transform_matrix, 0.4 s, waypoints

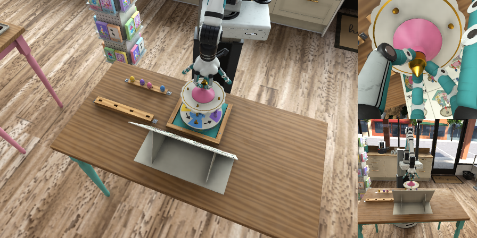R 454 -60 241, 1 0 -100, 98 -18 1, 21, tips 0 -18 146, 100 -33 140, 11 16 146, -10 15 146, -99 -33 140. Base. Camera 1189 -73 1061, -55 -7 -83, -13 99 -1
matrix: 0.176 0.984 0.006 0.454 0.984 -0.176 -0.001 -0.060 0.000 0.006 -1.000 0.241; gripper: 0.021; thumb: 0.000 -0.018 0.146; index: 0.100 -0.033 0.140; middle: 0.011 0.016 0.146; ring: -0.010 0.015 0.146; little: -0.099 -0.033 0.140
base: 0.000 0.000 0.000

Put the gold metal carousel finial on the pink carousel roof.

matrix: 0.850 0.527 0.000 0.453 0.527 -0.850 -0.007 -0.061 -0.004 0.006 -1.000 0.240; gripper: 0.007; thumb: -0.001 0.010 0.127; middle: -0.004 -0.004 0.130; ring: 0.005 -0.009 0.127; little: -0.100 -0.033 0.140
base: 0.000 0.000 0.001
